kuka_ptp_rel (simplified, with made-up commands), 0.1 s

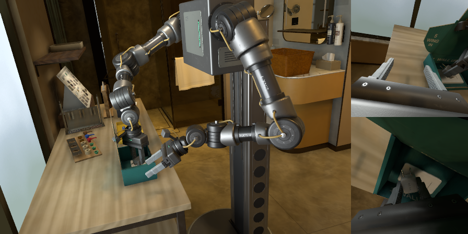R joints 67 -8 -109 69 -67 -15 128, 434 38 71, -1 0 -100, 64 -77 -1, 35. L joints -17 29 -38 119 29 -33 12, 410 216 127, 85 -15 -50, -17 -99 0, 80. Torso joints 918. Base. Camera 501 1094 641, -22 -91 -35, -96 26 -9

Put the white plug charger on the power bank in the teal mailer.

R: PTP_REL {A1 -0.86, A2 -0.57, A3 -0.50, A4 -1.93, A5 0.86, A6 0.11, A7 -1.19}
R: GRIP(28.6)
L: PTP_REL {A1 -0.03, A2 0.11, A3 0.03, A4 -0.01, A5 -0.06, A6 0.07, A7 0.17}
